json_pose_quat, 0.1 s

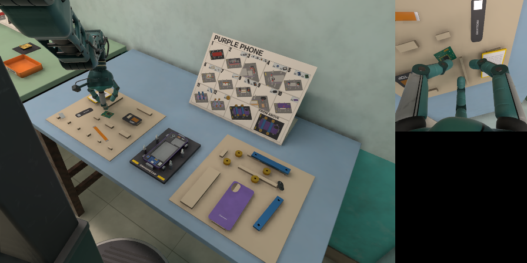R 491 188 41, 15 7 -99, 88 45 16, 38, tips 0 -27 153, 24 14 152, -23 14 152. Base. Camera -273 -357 719, 72 15 -68, 26 -96 6
{"arm": {"position": [0.491, 0.188, 0.041], "rotation": [0.043, 0.520, 0.850, 0.068], "gripper": 0.038, "thumb": [0.000, -0.027, 0.153], "index": [0.024, 0.014, 0.152], "middle": [-0.023, 0.014, 0.152]}, "base": [0.000, 0.000, 0.000]}

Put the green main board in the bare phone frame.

{"arm": {"position": [0.489, 0.190, 0.042], "rotation": [0.050, 0.384, 0.920, 0.060], "thumb": [0.000, -0.028, 0.153], "index": [0.024, 0.013, 0.152], "middle": [-0.023, 0.013, 0.153]}}
